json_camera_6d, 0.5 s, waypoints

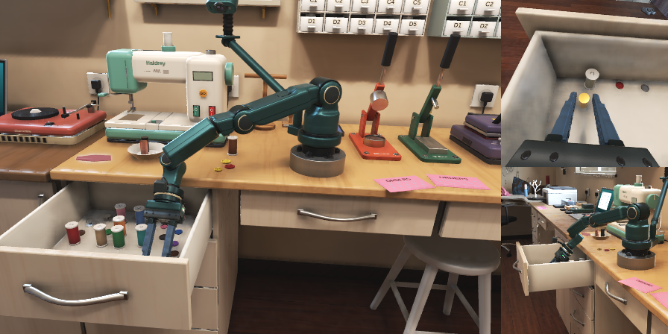R -208 210 757, -11 91 -39, -99 -7 11, 30. Camera 532, 3 -93 -37
{"arm": {"position": [-0.208, 0.210, 0.757], "rotation": [-0.071, -0.399, -0.914, -0.991, -0.075, 0.109], "gripper": 0.030}}

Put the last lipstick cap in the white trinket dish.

{"arm": {"position": [-0.207, 0.222, 0.759], "rotation": [-0.083, -0.401, -0.912, -0.989, -0.080, 0.125], "gripper": 0.030}}
